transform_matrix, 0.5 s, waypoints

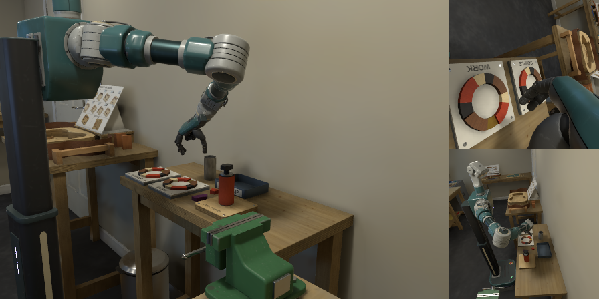R 417 -131 151, 35 11 -93, -49 87 -8, 65, tips 15 7 125, 24 87 126, 6 87 125, -10 41 66, -21 40 58. Camera -436 -1062 432, 72 66 -22, 68 -74 1
matrix: -0.800 -0.486 0.351 0.417 -0.479 0.870 0.113 -0.131 -0.361 -0.077 -0.930 0.151; gripper: 0.065; thumb: 0.015 0.007 0.125; index: 0.024 0.087 0.126; middle: 0.006 0.087 0.125; ring: -0.010 0.041 0.066; little: -0.021 0.040 0.058

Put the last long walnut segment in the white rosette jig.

matrix: -0.800 -0.488 0.349 0.418 -0.480 0.870 0.113 -0.131 -0.359 -0.077 -0.930 0.158; thumb: 0.015 0.006 0.124; middle: 0.006 0.087 0.126; ring: -0.010 0.040 0.066; little: -0.022 0.039 0.059
